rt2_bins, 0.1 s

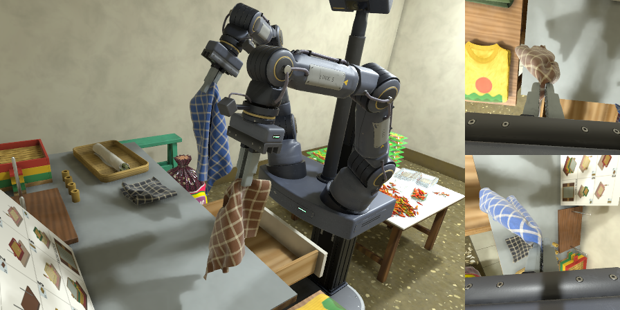R 497 -99 1196, 52 0 -85, 85 0 52, 2. L 610 230 1093, 17 0 -99, 1 -100 0, 8. Base. Camera 994 675 1390, -57 -72 -39, -80 59 7

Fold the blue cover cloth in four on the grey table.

0 126 128 129 128 128 128 255 126 128 129 128 127 128 242 127 128 128
